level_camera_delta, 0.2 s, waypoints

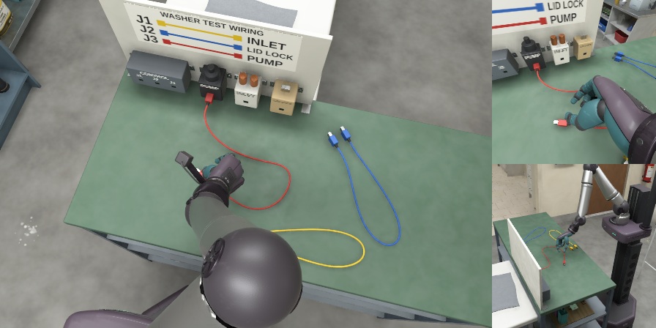R -81 891 332, -41 83 38, 77 10 63, 10, tips 15 29 124, 15 65 126, 6 44 75, -10 40 66, -21 40 59. Base. Camera 987, 0 94 35, 100 0 0

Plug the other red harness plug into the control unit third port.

R499531474515478490499t500500500i500500500m500499499r500500500l499500498 B500500500
